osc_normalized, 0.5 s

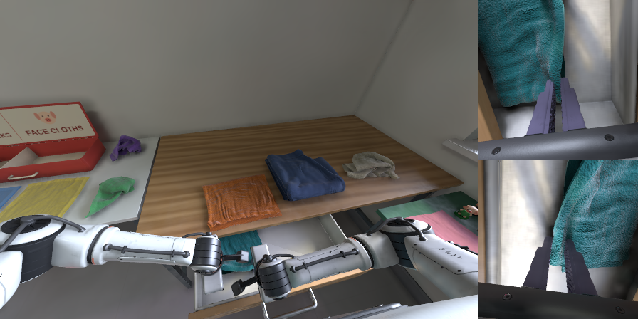R 311 -112 691, 34 0 -94, 94 1 34, 20. L 320 29 724, 13 0 -99, -99 0 -13, 9. Base. Head -12 42. Camera 152 -17 1369, 73 -15 -67, -21 -98 0

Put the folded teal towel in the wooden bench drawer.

[0.044, 0.000, -0.013, 0.000, 0.000, 0.000, 0.90, 0.000, 0.000, 0.000, 0.000, 0.000, 0.000, 0.93, 0.000, 0.000, 0.000, 0.000, 0.000]
